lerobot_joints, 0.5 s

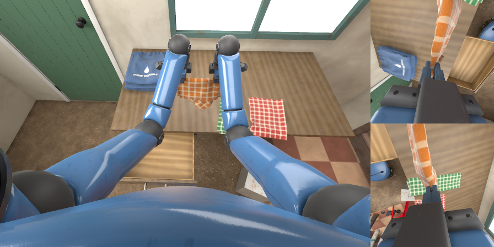R joints -10 36 89 -2 -111 -82, 649 -121 1131, 24 0 -97, 97 2 24, 4. L joints -19 38 84 -5 -109 -73, 647 46 1131, 24 1 -97, -97 -2 -24, 11. Torso joints 807. Base. Camera 95 3 1714, 47 2 -88, 4 -100 0
{"right_j1.pos": -10.3, "right_j2.pos": 35.6, "right_j3.pos": 89.1, "right_j4.pos": -2.4, "right_j5.pos": -110.9, "right_j6.pos": -81.8, "right_grip.pos": 4, "left_j1.pos": -18.5, "left_j2.pos": 38.2, "left_j3.pos": 84.2, "left_j4.pos": -5.1, "left_j5.pos": -109.3, "left_j6.pos": -72.7, "left_grip.pos": 12, "t1.pos": 807.1, "forward.pos": 0.0, "left.pos": 0.0, "turn_left.pos": 0.0}

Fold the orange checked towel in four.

{"right_j1.pos": -11.4, "right_j2.pos": 35.4, "right_j3.pos": 89.5, "right_j4.pos": -4.8, "right_j5.pos": -111.4, "right_j6.pos": -82.1, "right_grip.pos": 2, "left_j1.pos": -16.9, "left_j2.pos": 36.6, "left_j3.pos": 85.6, "left_j4.pos": -0.8, "left_j5.pos": -108.4, "left_j6.pos": -72.0, "left_grip.pos": 7, "t1.pos": 807.1, "forward.pos": -0.1, "left.pos": 0.0, "turn_left.pos": 0.0}
